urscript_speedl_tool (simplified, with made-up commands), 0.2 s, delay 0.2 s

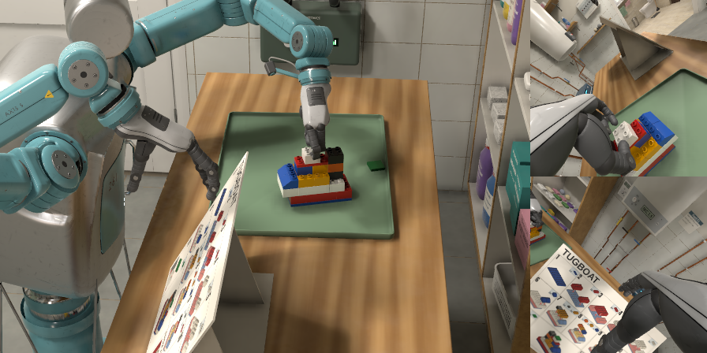R -148 716 1085, 0 100 0, 100 0 -9, 96, tips 15 -12 123, 21 106 124, 4 106 125. L 82 927 1521, 1 100 -1, -13 1 99, 19, tips 17 -23 107, 17 -71 108, 6 -43 71. Base. Camera 1036, -1 54 84, 100 1 0

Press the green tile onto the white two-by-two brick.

right: speedl(in_tool([0.000, 0.000, 0.000, 0.00, 0.00, 0.00]), a=5)
right: rq_move(0)
right: set_thumb([0.000, 0.000, 0.000])
right: set_index([0.000, 0.000, 0.000])
right: set_middle([0.000, 0.000, 0.000])
left: speedl(in_tool([-0.124, 0.067, -0.029, 0.00, 0.00, -0.06]), a=5)
left: rq_move(205)
left: set_thumb([0.000, 0.000, 0.000])
left: set_index([0.000, 0.000, 0.000])
left: set_middle([0.000, 0.000, 0.000])
set_base([0.000, 0.000, 0.00])
